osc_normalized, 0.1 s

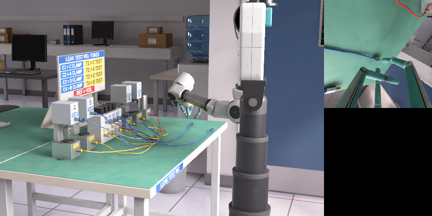R 323 -622 40, -3 -67 -74, -5 -74 67, 49, tips 0 53 154, 17 9 199, -18 10 199. Base. Camera -22 1854 562, 19 -96 -18, -98 -20 0

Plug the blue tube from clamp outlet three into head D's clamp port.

[0.001, -0.001, -0.070, 0.000, 0.000, 0.000, 0.43, 0.000, 0.000, 0.000, 0.000, 0.000, 0.000, 0.000, 0.000, 0.000, 0.000, 0.000, 0.000]
